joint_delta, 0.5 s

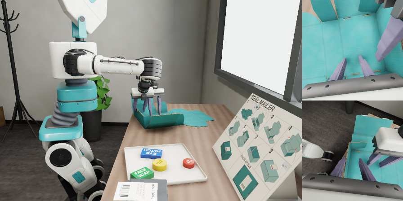R joints 87 25 -105 105 90 -46 -12, 397 59 842, -1 50 -87, 100 0 -1, 50. L joints 78 28 -93 82 89 -68 -37, 508 67 797, 0 -26 -97, -100 0 0, 50. Torso joints 339. Base. Camera 57 -1207 1249, 30 92 -26, 95 -31 1

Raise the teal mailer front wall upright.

R488512473518460532520450 L494497496493496506496500 T499 B500500500
